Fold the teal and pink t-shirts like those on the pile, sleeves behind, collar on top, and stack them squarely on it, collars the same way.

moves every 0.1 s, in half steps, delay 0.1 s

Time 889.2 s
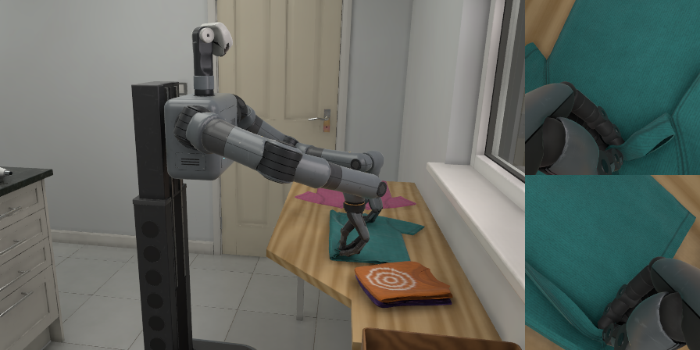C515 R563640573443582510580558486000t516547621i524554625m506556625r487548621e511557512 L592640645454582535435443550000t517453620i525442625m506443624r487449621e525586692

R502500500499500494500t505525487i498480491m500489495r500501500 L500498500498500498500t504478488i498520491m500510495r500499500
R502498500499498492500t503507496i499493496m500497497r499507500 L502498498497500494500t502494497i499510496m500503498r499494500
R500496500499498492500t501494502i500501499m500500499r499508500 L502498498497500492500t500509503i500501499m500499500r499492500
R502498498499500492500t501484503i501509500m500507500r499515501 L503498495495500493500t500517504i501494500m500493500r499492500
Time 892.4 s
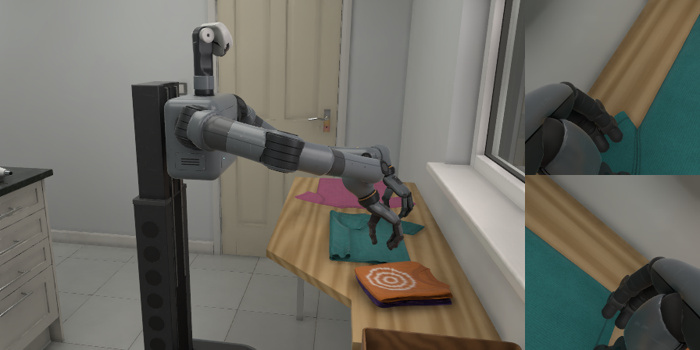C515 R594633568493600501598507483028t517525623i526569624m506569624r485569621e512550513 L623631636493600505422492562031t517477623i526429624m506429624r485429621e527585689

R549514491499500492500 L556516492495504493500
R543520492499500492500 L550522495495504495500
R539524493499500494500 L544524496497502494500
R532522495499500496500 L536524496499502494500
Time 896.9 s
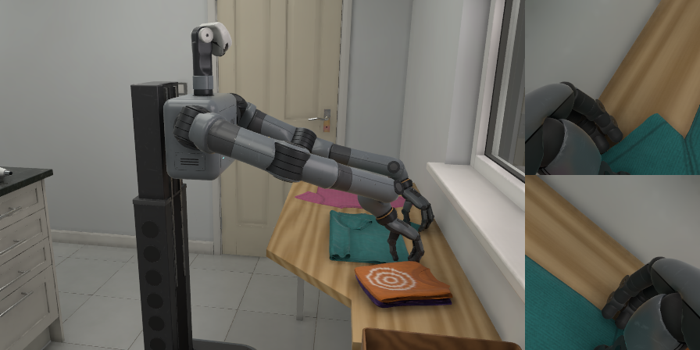C515 R609644565500600500599500483028t517525624i526569624m506569624r485569621e517559524 L641642633500600500424500565031t516477624i526429624m506429624r485429621e539574663

R496510501t501515496i499493498m500496499 L496508503t502484496i499508498m500504499
R496510501t503527491i499486496m500493498r500496500 L495510505t503472491i499515496m500507498
R496508499t505536484i498480493m500489496r500498500 L497508505t504463484i498520493m500511496r500502500
R493506497t504528487i499483494m500491497r500497500 L496506503t504472487i499516494m500510497r500502500
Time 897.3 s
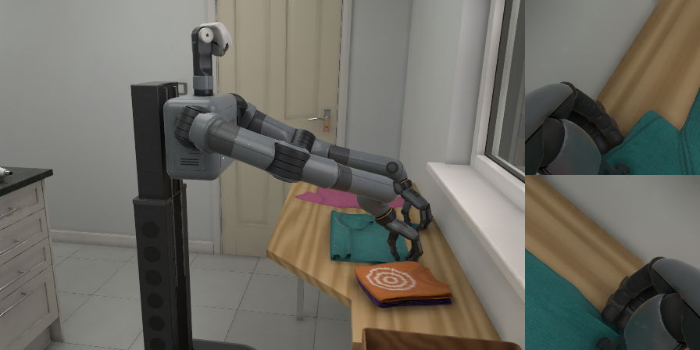C515 R608645566500600500599500483011t517537620i525562623m506565623r486565621e517559523 L640643634500600500424500565013t518464620i525436623m506432623r486433621e538576666

R491506497i499485495m500492498r500496500 L494504503i499513495m500508498r500504500
R492506499t503520490i499484494r500496500 L492506503t503481491i499515495m500507499
R492508501t503521489i499482493m500493498r500496500 L495506505500502500500t503481490i499517494m500507498r500504500
R492508501i498481493m500492498r500497500 L495508505t503480490i499518494m500508498r500504500
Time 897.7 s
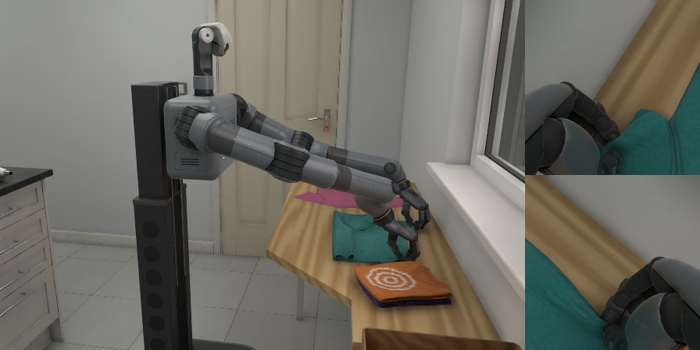C515 R607645565501600500599499483000t518546618i525560623m506560622r486561621e517559522 L639643635500600500424500565000t518454617i525439622m506439622r486437621e537578668

R492510501t504522488m500491497r500497500 L495510505t503479489i498519493m500509497r500504500
R492510501i498480492m500491497r500497500 L493510507i498520493
R492510501t504523487i498479492m500491497 L492512510t503478488i498521492m500509497r500503500
R492510501t504524487r500498500 L493512509m500509497
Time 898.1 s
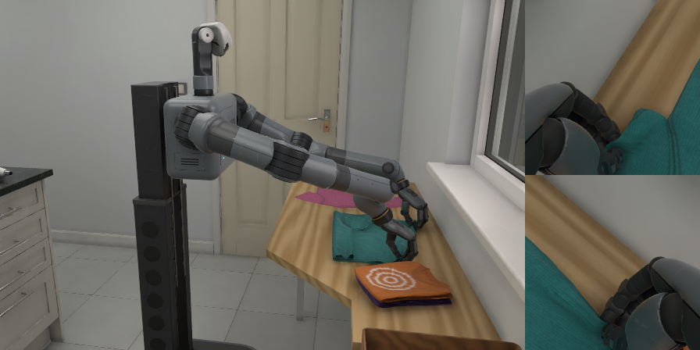C515 R606645566501600500599499483000t518547619i525560623m506559623r487557621e516559522 L638643635501600500425501566000t518453618i525438623m506440623r486441621e536579670

R492510501m500491496 L493512509t504477487i498522491
Rt504525486i498478491m500490496r500498500 Lm500510496r500501500
R496510501t504526485 L497512507r500501500
Ri498477490m500489495 L497512505t504476486
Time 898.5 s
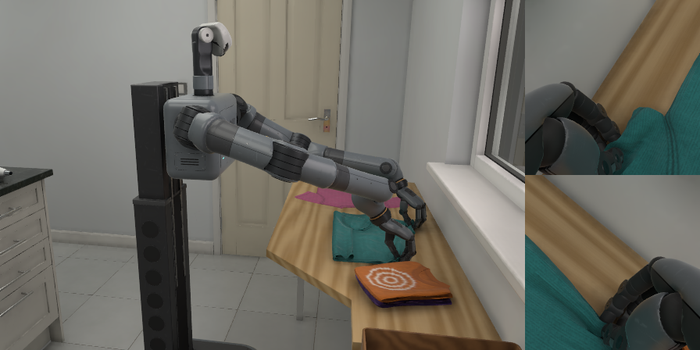C515 R605645566501600500598499483000t518546619i525560624m506558624r487555621e516559521 L637643636501600499425501566000t518453619i525438624m506441623r487443621e535580673

Rr500499500 Li498523491r500501500
L499510504
Lm500510496r500501500
Lt504475486
L499512504i498523490r500501500
Li498524490r500501500
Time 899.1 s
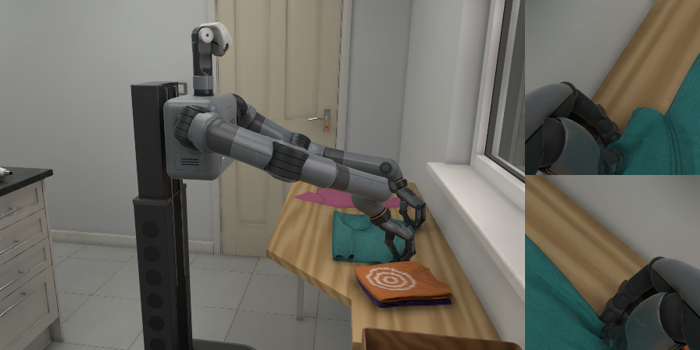C515 R604645566501600500598499483000t518546619i525560624m506558624r487554621e516558521 L637643636501600499425501566000t518453619i525439624m506442624r487445621e535580673

Lm500511495
hold
R498508500 L497508505500498502500t504474485r500501500
R498506500 L495504505500496502500
R496502501 L492498501
R494500501500500500500 L490490502500496500500
